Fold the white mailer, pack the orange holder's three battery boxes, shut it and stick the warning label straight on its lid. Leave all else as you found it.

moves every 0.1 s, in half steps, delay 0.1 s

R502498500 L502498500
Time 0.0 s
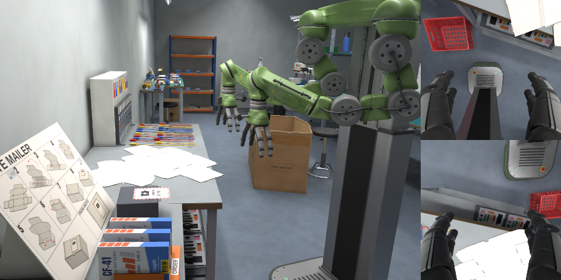C515 R522591633500600500535500406126t518426647i518574647m482574647r482426647e592556614 L545594553500600500465500593126t518574647i518426647m482426647r482574647e614552527

B504498495
B515491484
B528483469
L492504502 B539476457
B545472450
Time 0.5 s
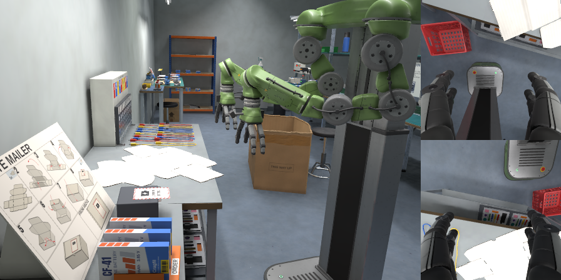C515 R519590642499600501529501404126t518426647i518574647m482574647r482426647e587556618 L536593560499600500470499596126t518574647i518426647m482426647r482574647e606552530

B545472451
B539476458
B527483470
B512492485
hold
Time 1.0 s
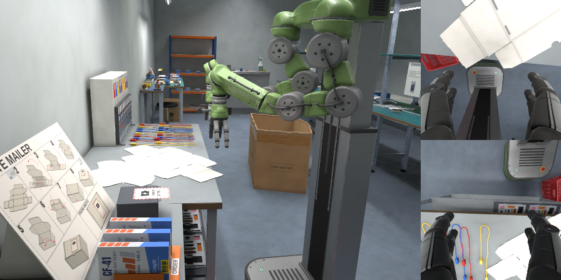C515 R505592666501600500515500401126t518426647i518574647m482574647r482426647e571556631 L510595582501600499485501599126t518574647i518426647m482426647r482574647e576552541

hold
hold
hold
hold
hold
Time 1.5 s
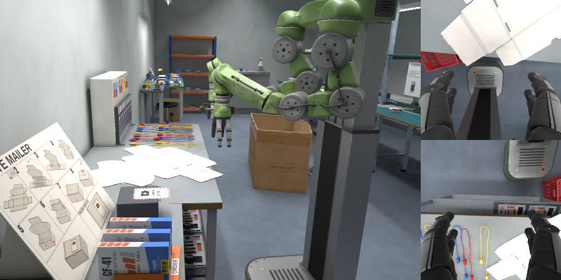C515 R508591664500600500515500401126t518426647i518574647m482574647r482426647e571556632 L513594581500600500485500599126t518574647i518426647m482426647r482574647e575552542

hold
R507496496
hold
hold
R488498495501500502500 L498498496500490500500
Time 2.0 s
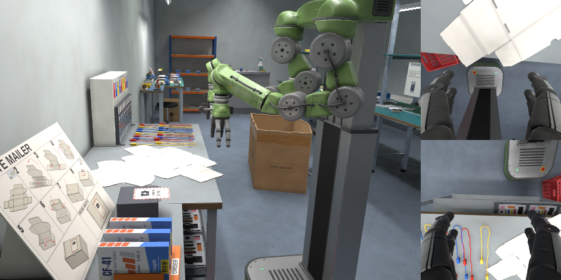C515 R507591665500600500515500401126t518426647i518574647m482574647r482426647e571556632 L512594581500600500485500599126t518574647i518426647m482426647r482574647e575552542

R474498493 L497498495498478501500
R466496490502500504500 L498496492499468503500
R462494486501500506500 L498496492499462503500
R455494482501500506500 L499494489499456503500
R451494482501502506500e470498506 L498494487500454504500
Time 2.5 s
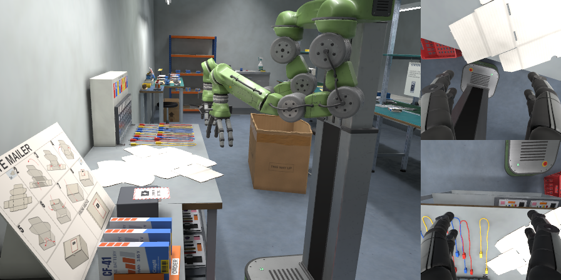C515 R499591662497600501515501401126t518426647i518574647m482574647r482426647e567557633 L511593580499600499460501592126t518574647i518426647m482426647r482574647e575553542

R446494480501502506500e469494504 L496494487500448504500
R440492478502500508500e464496504 L496494487500444504500e497504499
R436494478502500508500 L495494485500440504500
R433492477503500510500e456500502 L496494484502438504500e499502498
R429492475503500510500 L496494482502434504500
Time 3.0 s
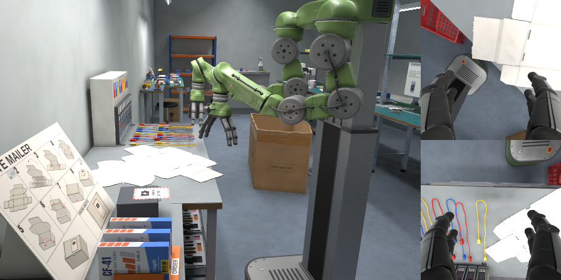C515 R482590657492600502514504401126t518426647i518574647m482574647r482426647e557557634 L509592576496600498421498561126t518574647i518426647m482426647r482574647e575555541

R427492474503500510500 L496494482501432506500
R425492475503502510500e469502500 L494494483501430506500e501506497
R423492476501502511500e479494497 L494492483504428507500e501502497
R422492474503500510500 L496492482504428507500e501500497
R421492475503500510500e467492496 L496494482504426507500e501498497
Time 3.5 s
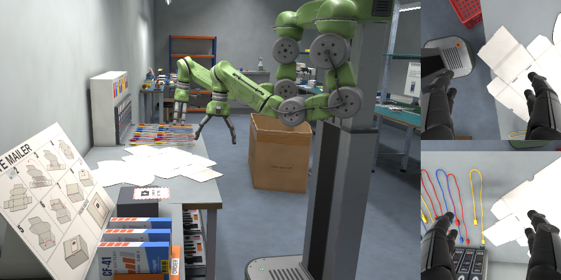C515 R462588651484599504513507401126t518426647i518574647m482574647r482426647e544555634 L507590572492600496400492501126t518574647i518426647m482426647r482574647e575557540

R420490473503500510500e476490496 L494494483504426507500e501498497
R422490474503500510500e475488495 L494492483504428507500e501500497
R423492476503502510500 L496492482506430508500
R425492475502502508500 L496492482506432508500e500502496
R426492476503500510500 L495494485506434508500
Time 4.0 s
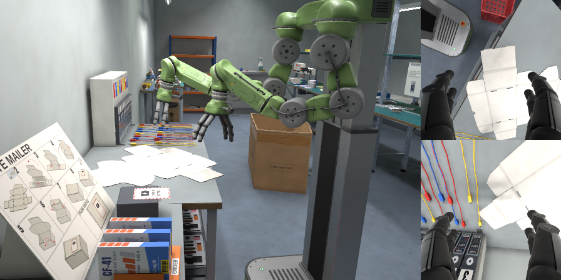C515 R440587644477597507511510401126t518426647i518574647m482574647r482426647e530549632 L505589567488599494422487439126t518574647i518426647m482426647r482574647e576557539

R430492476503500510500 L496494487506436508500
R436494478501500511500 L497494486506438508500e501498497
R439494481501500511500e479486495 L497492486506442508500e501494497
R444494481502500508500 L497494486505446506500e501496497
R447494484504500507500 L497496486505450506500
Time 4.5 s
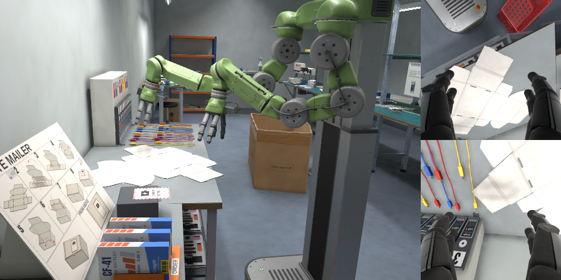C515 R422586639470595508511512401126t518426647i518574647m482574647r482426647e517543630 L503587564485599492468488406126t518574647i518426647m482426647r482574647e576557538

R450492485502500508500 L496494488505456506500
R458496487501500506500 L497496490505460506500e499500498
R466496490501500506500 L500496491504466504500e501496497
R476496492 L501496493504474504500
R488498495 L503498496504486503500
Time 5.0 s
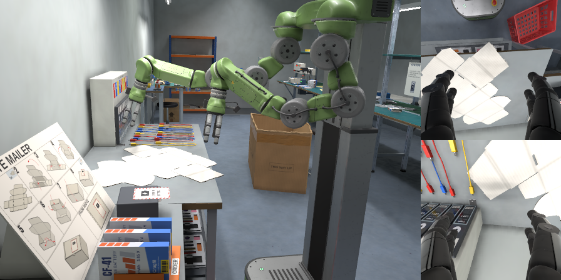C515 R410585635466593509510514401126t518426647i518574647m482574647r482426647e509536628 L502586561484598491505492400126t518574647i518426647m482426647r482574647e576557538

R496494497501500502500
hold
hold
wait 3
R505496497 L504498498
hold
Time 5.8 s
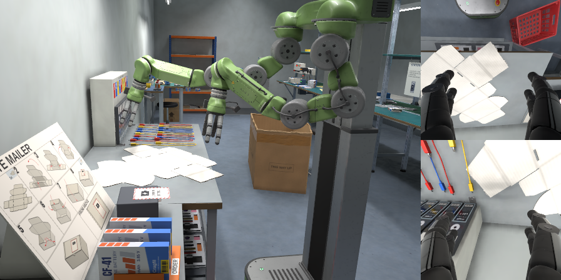C515 R408584635465593510510514401126t518426647i518574647m482574647r482426647e507534627 L502586561483598491509493401126t518574647i518426647m482426647r482574647e576558538

hold
hold
R504500500
R504508500e498508501 L502508499e496508502
R502524499e497524499 L502524499e496524502
R502540499e497538499 L502540499e496540502
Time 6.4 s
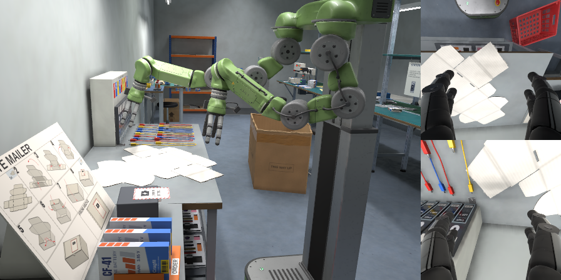C515 R409587635465593510510514401126t518426647i518574647m482574647r482426647e508537627 L502589561483598491509493401126t518574647i518426647m482426647r482574647e576560538

R502548499e497546499 L501550497e498550501
R502550499e500548500 L501554497e498552501
R504548498e500546500 L504550498e498550501
R504538498e497540499 L504538498e496542502
R504522498e497530499 L504522498e495528503
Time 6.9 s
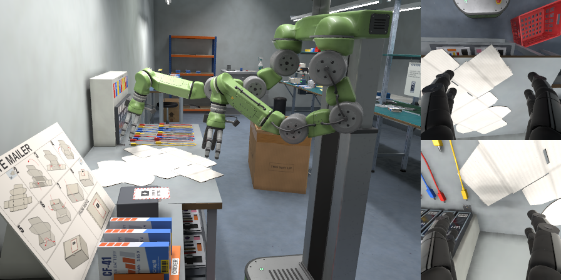C515 R408599635465593510510514401126t518426647i518574647m482574647r482426647e508547627 L502601561483598491509493401126t518574647i518426647m482426647r482574647e577571537

hold
hold
hold
hold
L502500499
R503504501 L500506500
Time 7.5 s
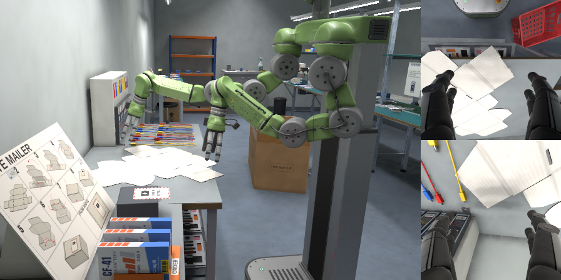C515 R409601635465593510510514401126t518426647i518574647m482574647r482426647e508551627 L502603561483598491509493401126t518574647i518426647m482426647r482574647e576575538

R501516502 L499518503500498500500
R500536504 L498538505e500516500
R497560508 L497560508
R498566510 L496566506
R500550504 L497550504
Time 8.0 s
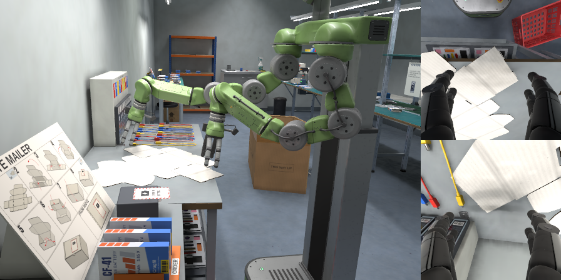C515 R408609636465593510510514401126t518426647i518574647m482574647r482426647e507554628 L502611562484598491510493401126t518574647i518426647m482426647r482574647e577579538

R504532500 L500534500
R506516499 L502518499
R506508499 L502510499
hold
hold
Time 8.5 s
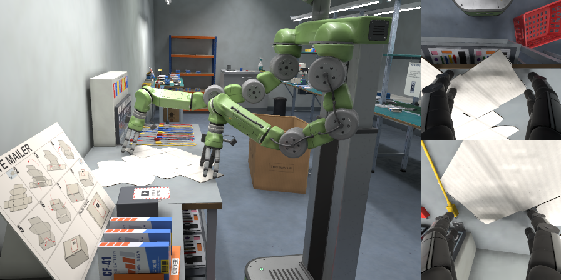C515 R408618636465593510510514401126t518426647i518574647m482574647r482426647e507557628 L501620563483598491510493401126t518574647i518426647m482426647r482574647e577584537

hold
R509498500 L495498498
R516498501 L490498494
R518498505 L491498482
R519498506 L494498470
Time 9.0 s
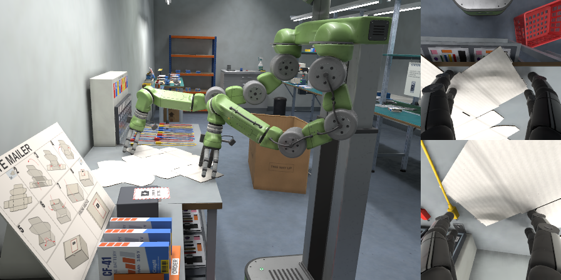C515 R410618637465593510509514401126t518426647i518574647m482574647r482426647e509559628 L499620562484598491510493401126t518574647i518426647m482426647r482574647e576584538

R523498506 L495498458
R526498507 L494498452
R531498509 L490500445
R534498510 L488500439
R538500508 L484500436i500503501
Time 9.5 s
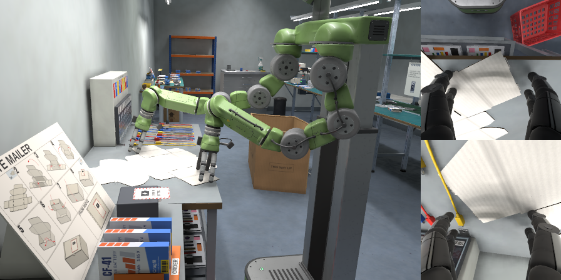C515 R416617639465593510509514401126t518426647i518574647m482574647r482426647e514564629 L497619550484598492510493401126t518574647i518424646m482426647r482574647e577584535

R542500508500500500500 L482500436
R546502506 L480500436i500505502
R547502506 L481500438
R546502502 L480500441i500505502
R545502500 L478500446
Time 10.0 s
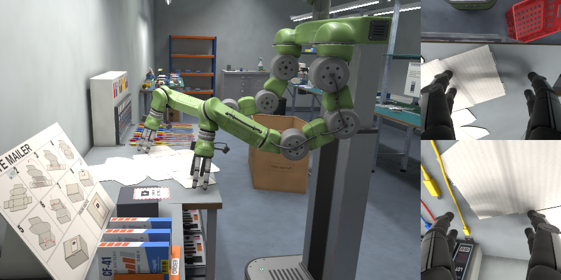C515 R426617641464593509509513401126t518426647i518574647m482574647r482426647e524572630 L492619534484598492510494401126t518574647i518424646m482426647r482574647e574584531

R542502499 L479500452i500505502
R541502498 L480500459
R536502496e528508497 L483500466i500505502e488502495
R528502497i500502500 L487502473i500505502
Ri500502499e508504498 L494502483e495492498
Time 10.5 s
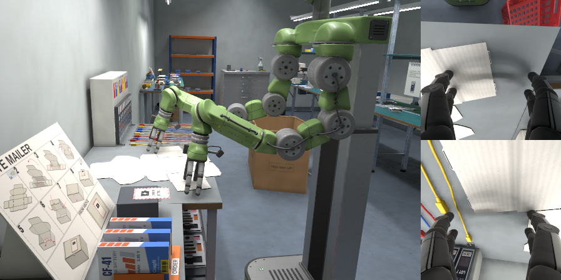C515 R436617641464593509509513401126t518426647i518573647m482574647r482426647e533577630 L486619523484598492510494401126t518574647i518425646m482426647r482574647e570583528

R503502501 L503502492i500505502
R495500503 L507498496
R495490503 L509490496i500506503
R503464505502500499500 L513466496497500499500
R519440506502500495500i500499501 L521442497499500494500i500501500
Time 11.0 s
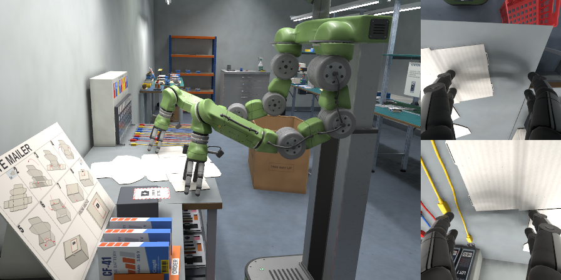C515 R437616642465593509509513401126t518426647i518575646m482574647r482426647e533577630 L486618521484598492510493401126t518574647i518429648m482426647r482574647e570582528

R552446506499502489500 L533434504501498484500i500497499
R584470508498502483500 L540440509502498477500i500496498
R598486509498502479500i500499500 L536458509502498477500
R600486509497502477500 L525472505501500484500
R599488507497502477500 L513488503
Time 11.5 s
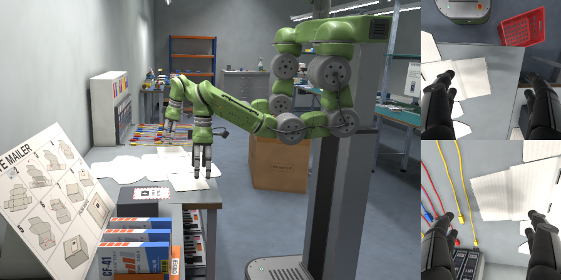C515 R454607644477597509510511401126t518426647i518574647m482574647r482426647e539575631 L495604522498600492510492401126t518574647i518427647m482426647r482574647e568569528

R599488507499502476500 L505496502501500497500
R597490508499502476500
R592490506498502479500 L502498499
R573492504498502483500
R548494503498502487500
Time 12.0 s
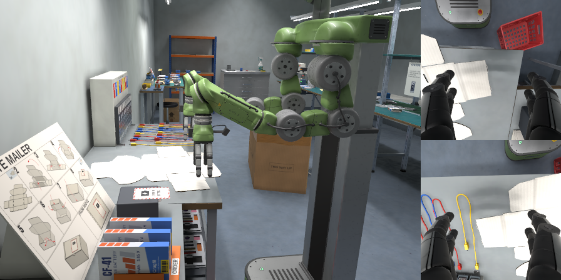C515 R479604646495600508510508401126t518426647i518574646m482574647r482426647e552570630 L496603522501600493510493401126t518574647i518426647m482426647r482574647e568566528

R524498504
hold
hold
hold
R487498497501500502500 L507502510498500505500
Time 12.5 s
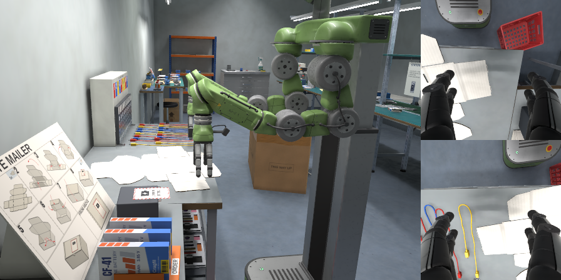C515 R483603646499600507509507401126t518426647i518574646m482574647r482426647e556567630 L495603522501600493510493401126t518574647i518426647m482426647r482574647e568566528

R467500496501500506500 L513508522499500512500
R438502497503498514500 L519522538499502521500
R414502498503498519500 L523534547497502526500
R400502496502498521500e441516502 L518548536498502519500e537548506
R397502495501498524500e467504501 L506554517e526542503
